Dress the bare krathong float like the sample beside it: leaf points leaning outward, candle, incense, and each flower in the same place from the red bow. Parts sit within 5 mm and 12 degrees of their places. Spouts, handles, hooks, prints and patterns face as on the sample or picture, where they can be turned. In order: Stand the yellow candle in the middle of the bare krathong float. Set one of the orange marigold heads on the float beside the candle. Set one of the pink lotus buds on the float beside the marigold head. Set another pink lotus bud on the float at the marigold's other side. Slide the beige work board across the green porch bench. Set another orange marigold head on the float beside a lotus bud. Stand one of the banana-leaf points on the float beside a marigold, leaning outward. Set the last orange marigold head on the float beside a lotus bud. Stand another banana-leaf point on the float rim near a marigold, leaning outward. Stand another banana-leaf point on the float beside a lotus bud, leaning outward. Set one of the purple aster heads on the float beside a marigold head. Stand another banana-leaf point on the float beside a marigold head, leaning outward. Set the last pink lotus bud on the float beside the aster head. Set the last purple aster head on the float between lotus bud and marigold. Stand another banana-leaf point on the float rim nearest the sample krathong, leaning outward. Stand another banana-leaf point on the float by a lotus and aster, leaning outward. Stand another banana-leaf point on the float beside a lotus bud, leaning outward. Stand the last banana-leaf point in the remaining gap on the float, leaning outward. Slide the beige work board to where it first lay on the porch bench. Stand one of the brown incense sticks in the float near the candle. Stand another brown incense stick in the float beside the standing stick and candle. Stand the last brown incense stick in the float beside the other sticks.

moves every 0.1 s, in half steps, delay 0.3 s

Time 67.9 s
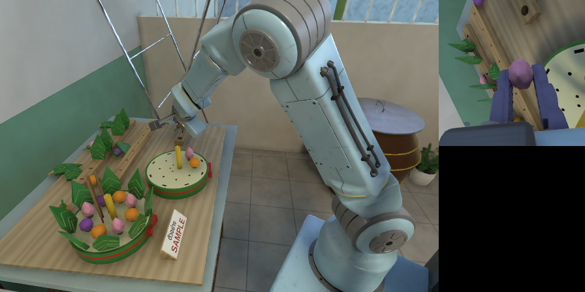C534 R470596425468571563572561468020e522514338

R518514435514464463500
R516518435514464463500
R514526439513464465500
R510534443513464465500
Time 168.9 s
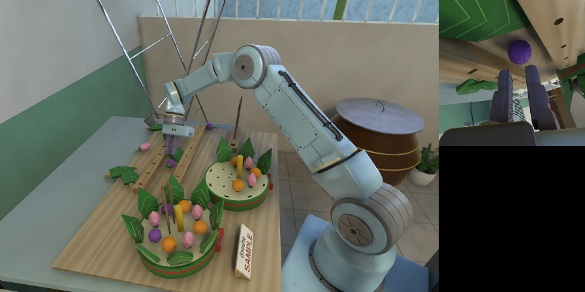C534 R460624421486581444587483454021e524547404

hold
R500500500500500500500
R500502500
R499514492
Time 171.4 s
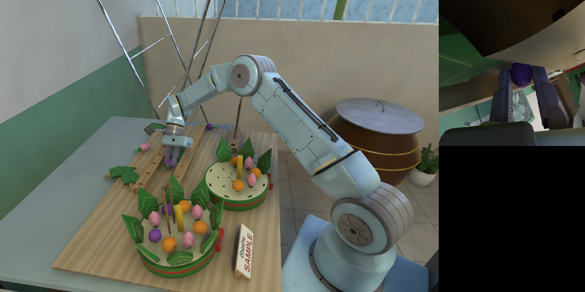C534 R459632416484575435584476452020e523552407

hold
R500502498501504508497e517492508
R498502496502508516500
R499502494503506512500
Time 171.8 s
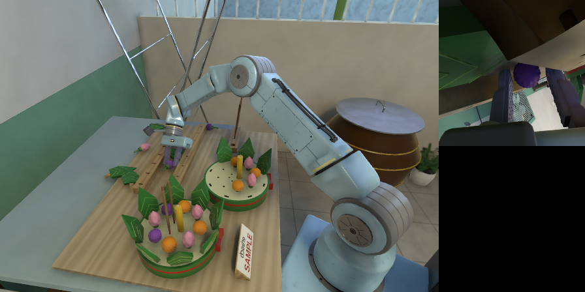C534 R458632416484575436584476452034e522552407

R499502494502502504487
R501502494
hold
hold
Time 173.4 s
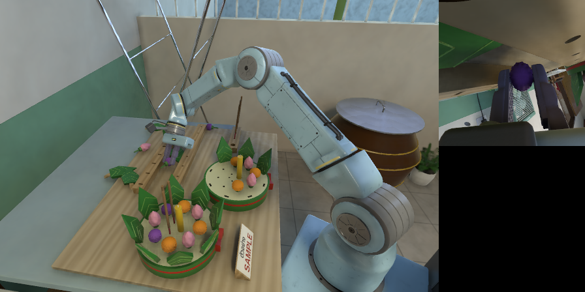C534 R459628415476575438584483448020e527547406

R541476476499522454500
R541480474501522454500
R543484474503524454500
R545486472502524456500
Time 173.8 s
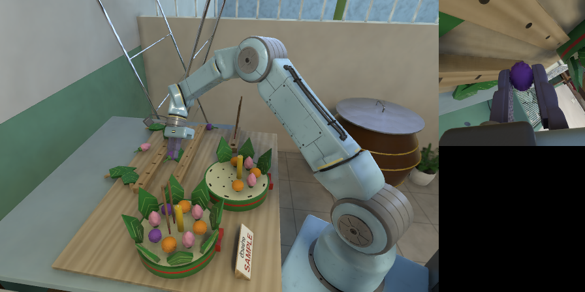C534 R464620412487578439570464439020e526539399

R545486472504524456500
R545486472506524456500
R545486472508524455500
R545488472508524455500
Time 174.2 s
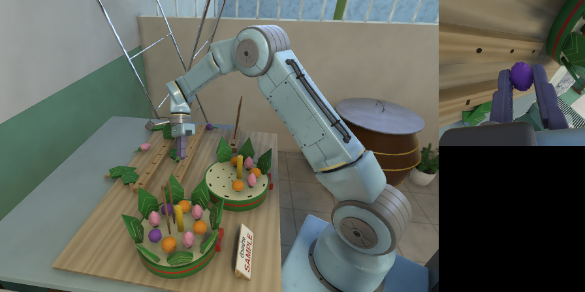C534 R474616406503581441542445428020e524532391

R545488472510524455500
R545490474512522457500
R545490472514522457500
R545490472514522457500e499486472
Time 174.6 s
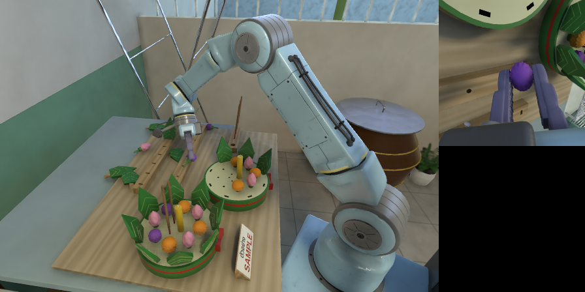C534 R483613400519580443508441419020e523527382

R545490472516522457500
R545492472518522458500
R545496472518522458500
R545498472520520460500
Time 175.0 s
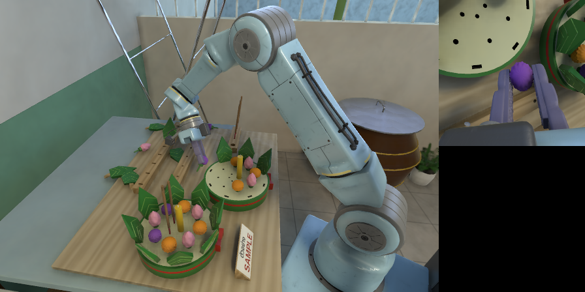C534 R493611393536577447475453415020e522523375

R543504474522518460500
R534512477519516466500
R521524486512512477500
R513524495507506487500
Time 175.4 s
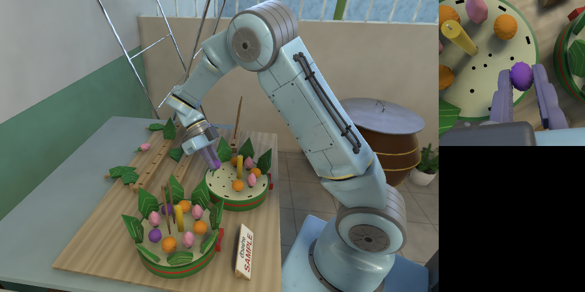C534 R503610387550571450450477417020e521521368

R506514499
hold
hold
R498500500
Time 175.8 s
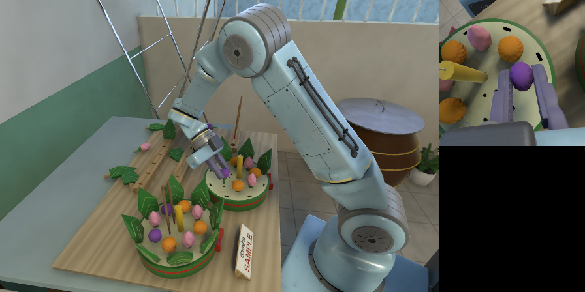C534 R509614384559565453440497420020e517523364

hold
hold
R498502500500500498500
R498506500502500496500
R498508500
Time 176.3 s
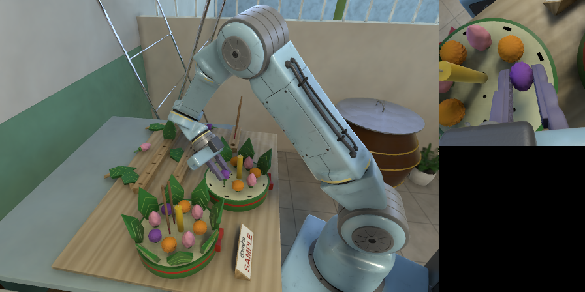C534 R509614384559565453440497420020e517523364

R500508498
R500510498
R500510500
R500508500
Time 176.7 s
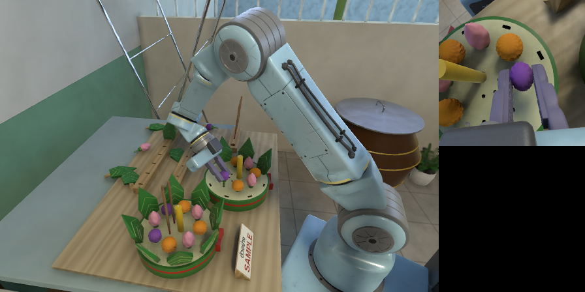C534 R509616384560565454440499420020e515524364

hold
hold
hold
R500506498
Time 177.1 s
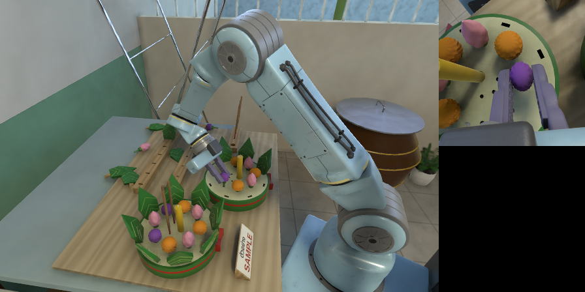C534 R509617384560565454440499420020e515525365

R500510498
R500512500
R500512500
hold
R500506498
hold
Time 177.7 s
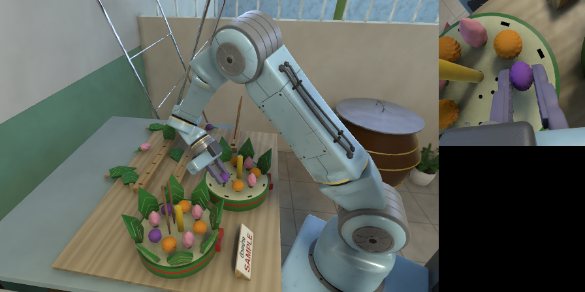C534 R509618384560565453440499420020e514526365

R500506498500500500500
R502506500500500500512
R502504502
R504504504
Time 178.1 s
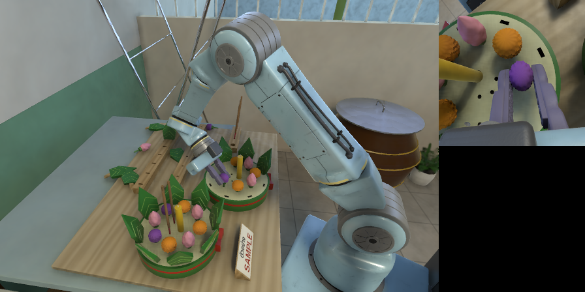C534 R509618384560565453440499420020e514526365

hold
hold
hold
hold
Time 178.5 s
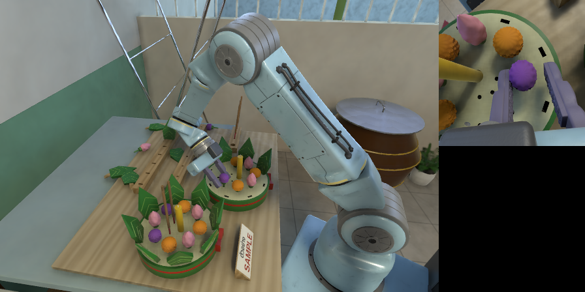C534 R509619384560565453440499420032e513526365

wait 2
R502498502
R500496504
R489486513
R476476520502500500500
R476474516505500507500
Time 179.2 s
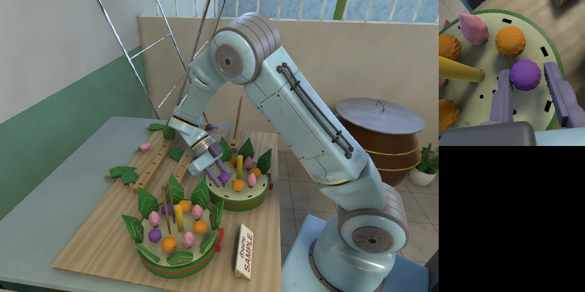C534 R509619385560565453440499420032e514526365

R483474508513500515500
R492480497520500526500
R497486490527500535500
R501488488531500537500e569440456
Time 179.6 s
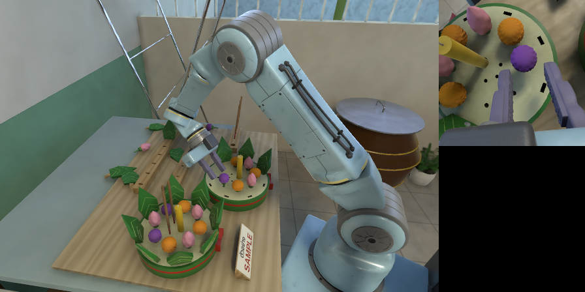C534 R505614388558568455440499420032e515525366

R501490488531500537500
R501490488528500539500
R501488486530500539500
R503490486530500539500
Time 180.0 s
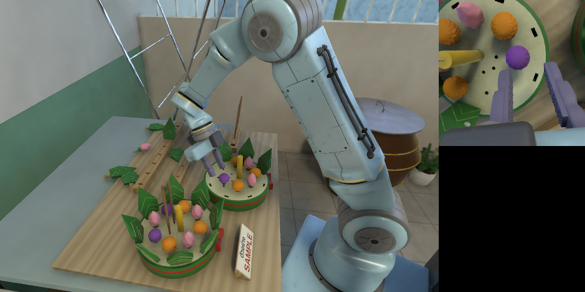C534 R505611386538588472440500420032e526514357

R501494486527500535500
R501502488520500526500
R503508490512500517500
R503508494505500509500
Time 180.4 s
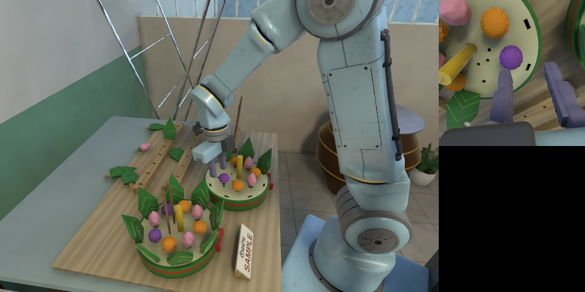C534 R505609383510599492440500420032e543504348

hold
hold
hold
R500510502
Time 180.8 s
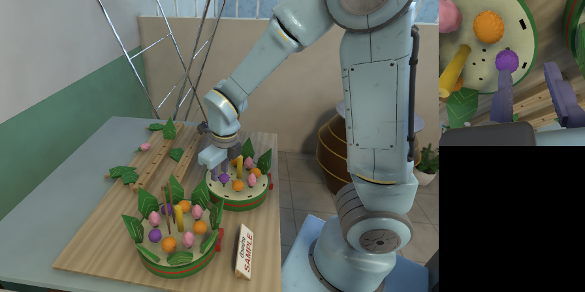C534 R505610381499600500439500420032e551501345

R500520502502498498500
R500522502
R500520500
R500520498
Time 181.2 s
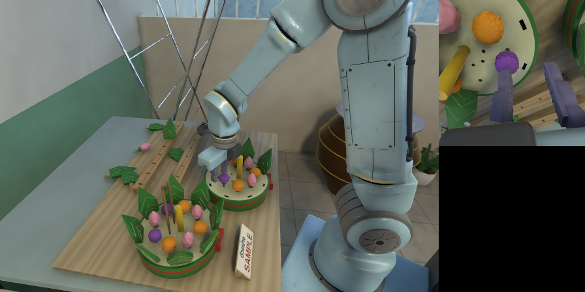C534 R505611382499600500440500420032e550501345

R500526498
R502526498
R502526498
hold
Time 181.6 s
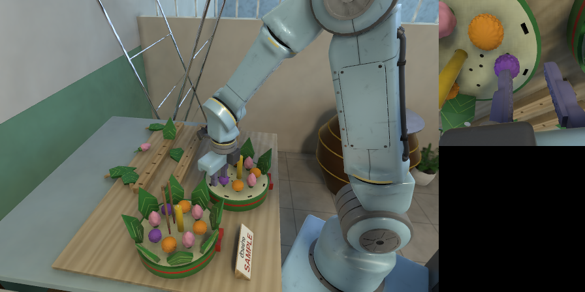C534 R505615381500600501440501420032e547502346

R500518500498500500500
hold
hold
hold
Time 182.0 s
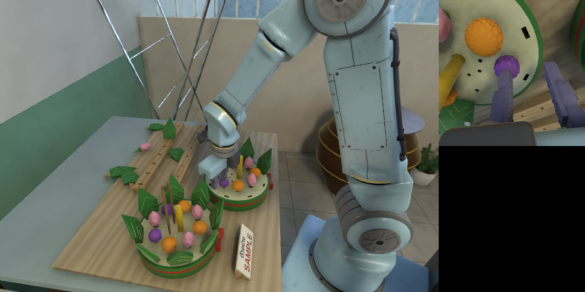C534 R505617381500600502440501420032e545503346

hold
R500486500500498500500
R498464500500494500500
R495458506502478500500
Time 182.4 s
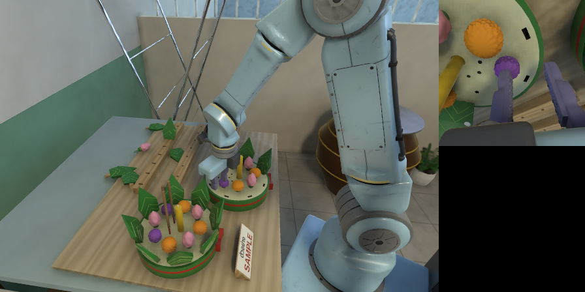C534 R505618382500600501440501420032e544503347

R493466511504464498500
R490476515504454496500
R486480517504448498500
R486484521504446496500
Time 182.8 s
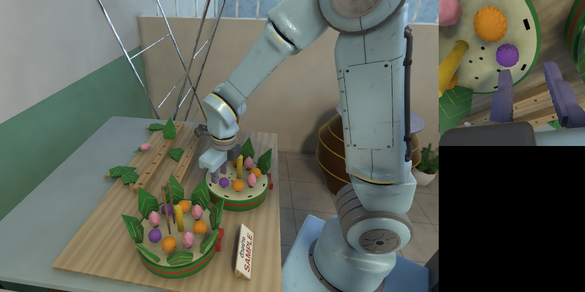C534 R505611382500600502450502413032e549502345

R486486523506446497500
R484490523504446496500
R484490523505446494500
R484492525505448494500
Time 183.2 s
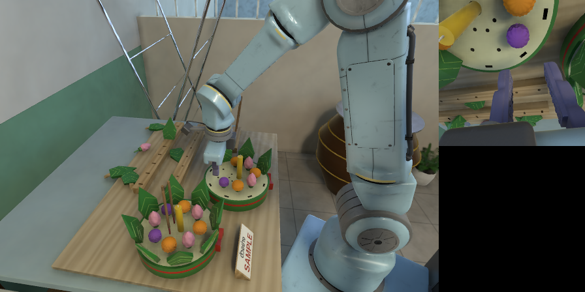C534 R502607386501600506487506401032e550501346

R484492525505446494529
R482494524505446492500
R482496522505448492500
R482496524505446492500
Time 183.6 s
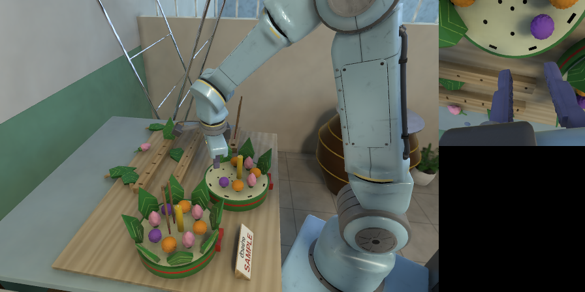C534 R498605391501600510528509404032e548502348

R484496525505446492500
R484496525505448492500
R484496525505448490500
R484496525505446490500
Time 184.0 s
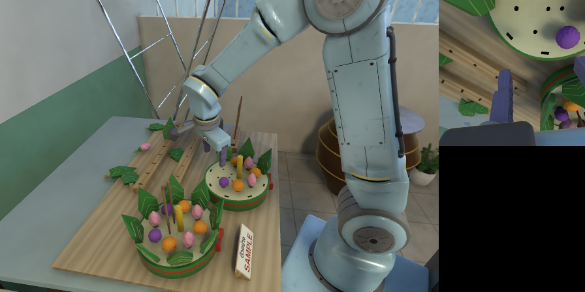C534 R494603397502599514564509424061e546503350

R484498525505448490500
R484498525503448488500
R482498524503448488500
R482500524505446488500
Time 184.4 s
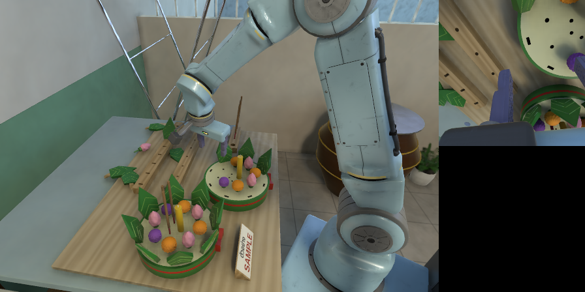C534 R491603402502598519590506456061e543505353

R484500525505446488500
R484500525503448486500
R484498525503448486500
R482500524503448486500
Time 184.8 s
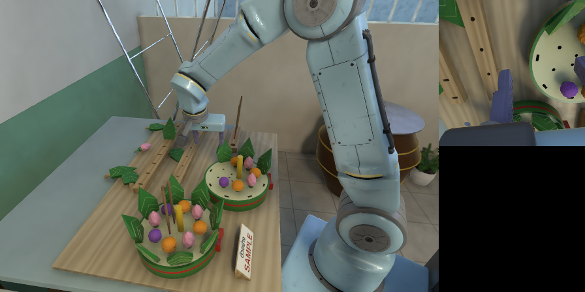C534 R487602408503597523600498495061e541506356

R484500525503448486500
R484502525504448484500
R484500525504450484500
R482500524504450484500
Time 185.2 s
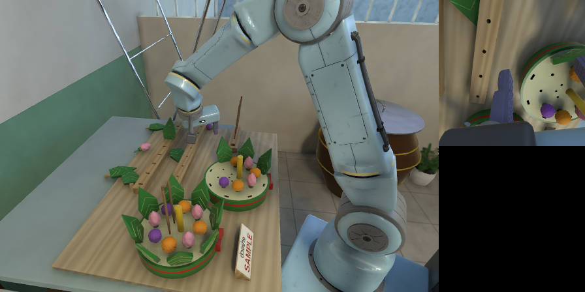C534 R483602413504596527593487534061e538508360

R484502525504450482500
R484502525504450482500
R484502525504448482500
R484502525502450482500
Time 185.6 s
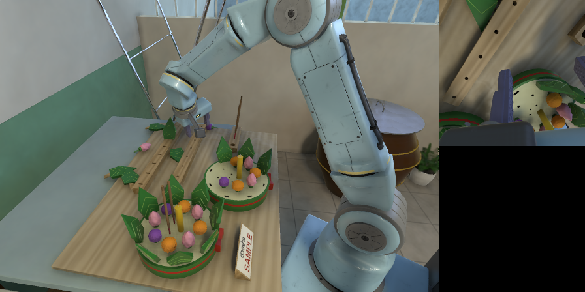C534 R480602418505595531571475566061e536511364

R484502525502450482500
R484504525502450480500
R482504524504450480500
R484504525504450480500
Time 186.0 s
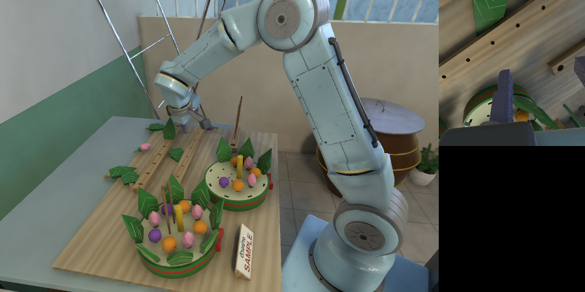C534 R476603424506594534537466587061e533514368

R486504525502450480500
R484504525502450478500
R484506525502450476500
R484506525502450476500
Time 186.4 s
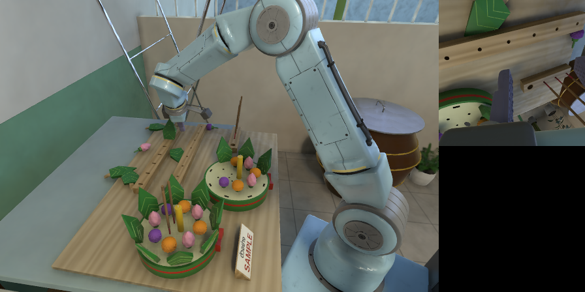C534 R472603429506592539496461592061e530517372

R486508525502452478500
R484508525502452478500
R486508525502452476500
R486510525503452474500
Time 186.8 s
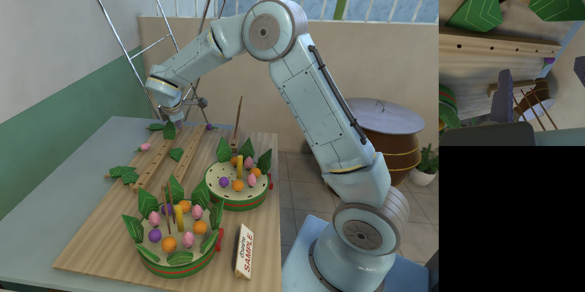C534 R469605435507590542456465582061e528520376

R486512523503452474500
R486512523501452474500
R488514523501454474500
R490516521501454474500
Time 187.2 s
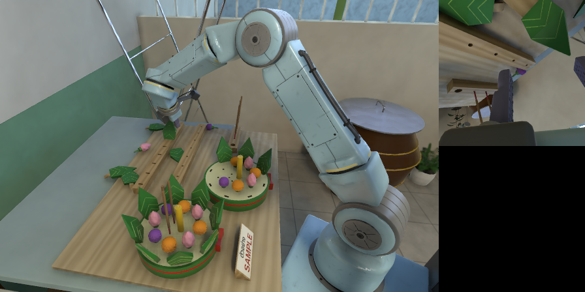C534 R465607440508588547423475559061e525524380

R490518519500456476500
R494522520502466482500
R494526518501478488500
R497518512
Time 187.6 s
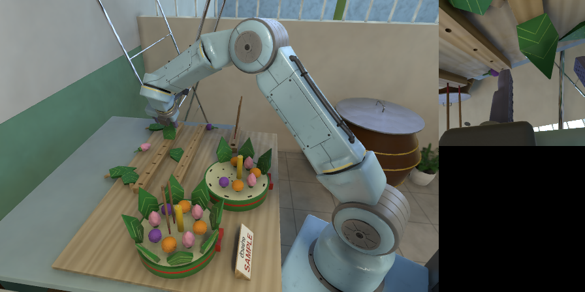C534 R463610445508586550404493528061e522529383

R500506504500498498500
hold
hold
R501514510
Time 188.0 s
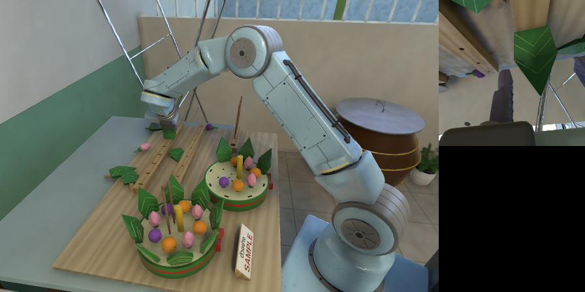C534 R462614448508585551401500514061e520532386

R502530518500502502500
R504536520
R502530516
R497518510
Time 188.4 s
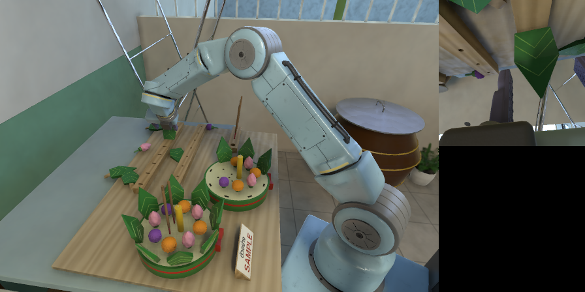C534 R462616449508585551401501514061e520533387

R493506505
hold
hold
R500502500500500500478
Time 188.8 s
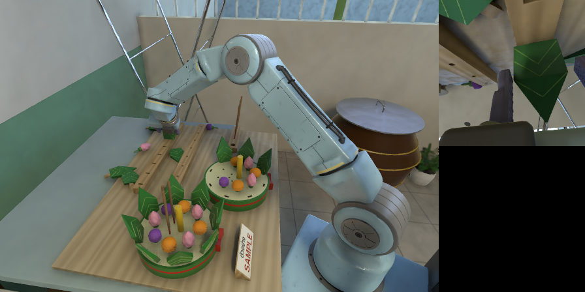C534 R462622452508586551401500515061e518537390

hold
hold
hold
hold
hold
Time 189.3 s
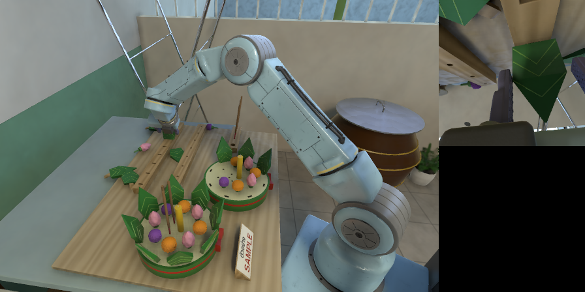C534 R461622452508586551401500515054e518537390

hold
hold
hold
R502482500498500500494
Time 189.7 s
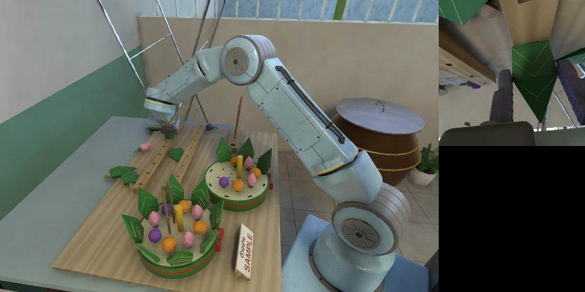C534 R461622452508585551401500515044e518537390

R504464502e516486502
R504450502e518482498
R504446500500504500500e517480494
R505440490495514506500e519474490
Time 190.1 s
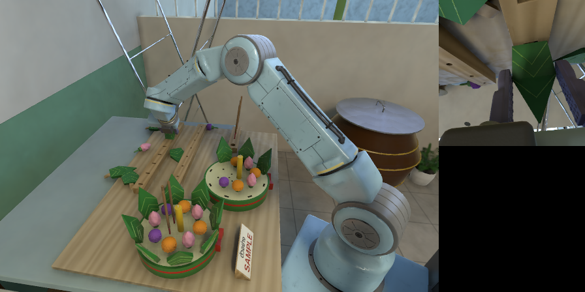C534 R461621452508586551401500515043e518537390

R512438481491526511500
R521440472486536515500
R526444462484544517500
R533450455484546517500
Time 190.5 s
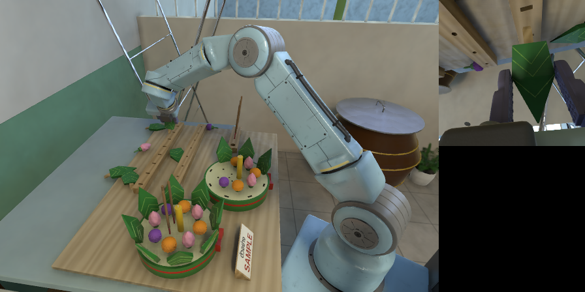C534 R462609452508587549402498520041e523532389

R535458447485548515500
R538464443485548513500
R540470442485548511500
R542474440483550508500
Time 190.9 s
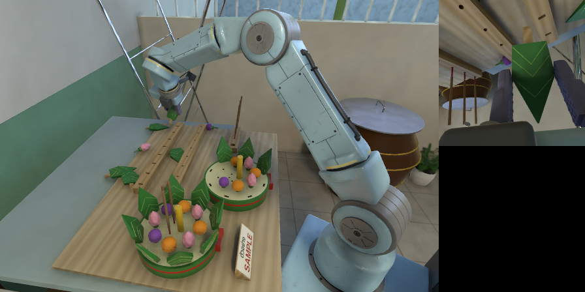C534 R468596444510592537414490549041e529524384

R542478438483550506500
R542484436485550505500
R544486436486550503500
R544490436486550501500
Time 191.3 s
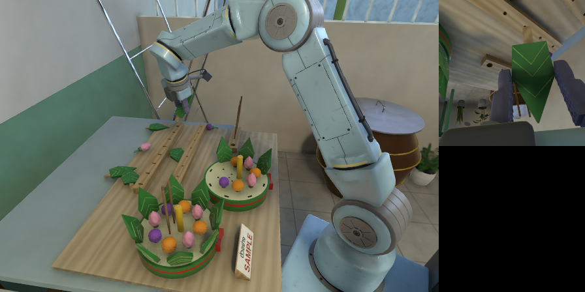C534 R477589431513597521439491578041e536516378

R544494436486550499500
R545496434486550497500
R545498434486550495500
R542502436487550491500
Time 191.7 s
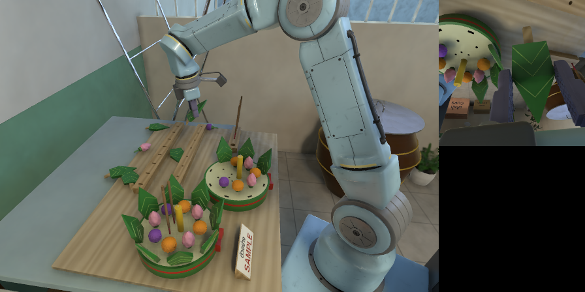C534 R486586417515599505472499596041e543510371

R542506436487550489500
R544510436487550489500
R544514436487550487500
R542518438489548485500
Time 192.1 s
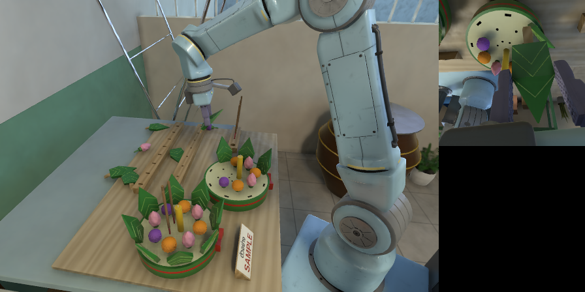C534 R496586403517598489511509599041e549505365

R542522438490546483500
R542526440488546481500
R540530444488546479500
R535538447490544479500
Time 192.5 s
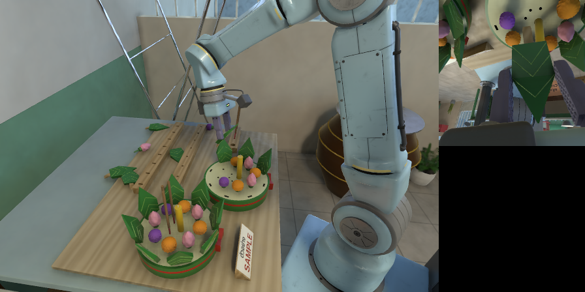C534 R505589389519595474548515586041e554502359

R533544449490544477500
R526550460490540477500
R519554472492534477500
R512552481493522485500
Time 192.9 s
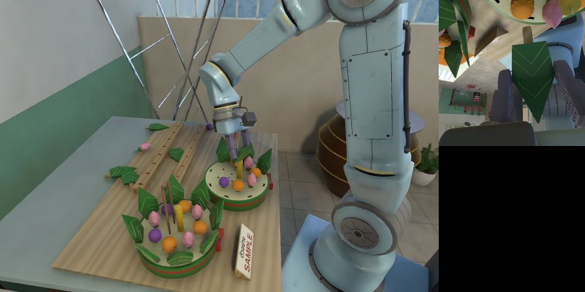C534 R514596376521589459577511563041e555502357

R507546491497510494500
R504528496
hold
R500500500
